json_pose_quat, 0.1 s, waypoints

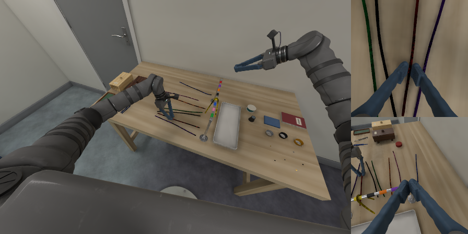R 726 -214 288, 36 71 -60, 92 -36 12, 0. L 552 121 16, -9 -32 -94, -96 27 0, 7. Camera 94 12 619, 60 10 -79, 17 -99 0
{"right": {"position": [0.726, -0.214, 0.288], "rotation": [0.204, -0.724, -0.526, -0.398], "gripper": 0.000}, "left": {"position": [0.552, 0.121, 0.016], "rotation": [0.135, 0.596, -0.785, 0.103], "gripper": 0.007}}

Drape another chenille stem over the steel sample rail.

{"right": {"position": [0.727, -0.214, 0.288]}, "left": {"position": [0.552, 0.120, 0.014], "rotation": [0.136, 0.596, -0.785, 0.104], "gripper": 0.005}}
